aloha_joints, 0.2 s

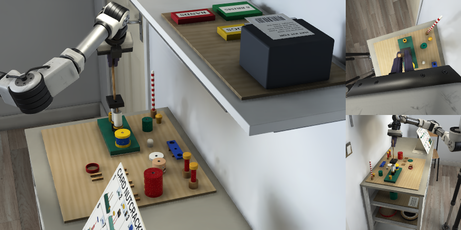R joints 63 92 -72 103 -63 86 -43, 719 6 300, 3 49 -87, 100 -5 0, 7. Torso joints 678. Base. Camera 351 -1685 1044, 28 83 -48, 95 -32 -1
[1.097, 1.610, -1.249, 1.799, -1.096, 1.502, -0.751, 0.07, 0.678, 0.000, 0.000, 0.000]

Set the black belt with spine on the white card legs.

[1.082, 1.607, -1.251, 1.785, -1.092, 1.513, -0.774, 0.07, 0.678, 0.000, 0.000, 0.000]
